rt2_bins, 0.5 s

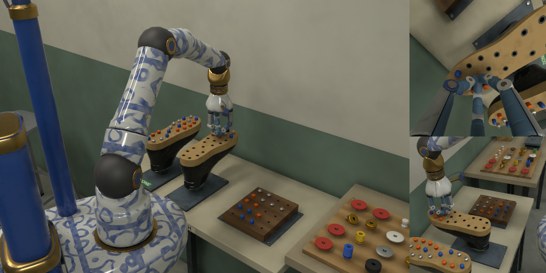R 487 313 181, 0 0 -100, -72 69 0, 0, tips 0 -6 147, 7 4 147, -6 3 147. Base. Camera -112 -859 862, 37 80 -47, 90 -43 -2

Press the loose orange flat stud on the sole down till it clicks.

0 133 103 162 128 128 127 221 128 109 133 148 140 136 107 140 137 128 128 128
